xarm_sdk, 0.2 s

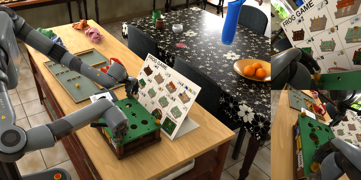R 494 -298 132, 0 -2 -100, 41 91 -2, 32, tips 16 22 124, 26 71 125, 6 71 125, -13 40 67. L 637 -10 134, 1 -1 -100, -73 -69 0, 32, tips 17 -23 123, 26 -72 124, 6 -71 125, -13 -40 67. Base. Camera 326 -1125 983, 23 78 -58, 96 -29 -1
right.set_servo_cartesian([493.7, -298.2, 132.4, -178.8, 0.2, 155.9])
right.set_gripper_position(286)
right.move_thumb(16.4, 22.5, 123.7)
right.move_index(25.7, 71.1, 124.8)
right.move_middle(5.6, 71.5, 125.2)
right.move_ring(-13.1, 40.3, 66.7)
left.set_servo_cartesian([637.3, -10.4, 133.7, 179.7, -0.7, -46.7])
left.set_gripper_position(288)
left.move_thumb(16.9, -22.5, 123.5)
left.move_index(25.8, -71.7, 124.3)
left.move_middle(5.6, -71.4, 124.6)
left.move_ring(-13.1, -39.8, 66.8)
base.move(0.0, 0.0, 0.0)

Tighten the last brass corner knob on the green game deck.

right.set_servo_cartesian([495.2, -297.6, 134.2, -179.9, -0.1, 182.9])
right.move_thumb(16.4, 22.6, 123.7)
right.move_index(26.2, 71.4, 124.8)
right.move_ring(-13.2, 40.5, 66.2)
left.set_servo_cartesian([635.2, -10.7, 133.5, 180.1, -0.1, -27.7])
left.move_thumb(17.0, -23.1, 123.5)
left.move_index(25.8, -72.3, 124.5)
left.move_middle(5.6, -71.9, 124.8)
left.move_ring(-13.1, -39.9, 67.1)
base.move(-0.1, 0.0, 0.0)
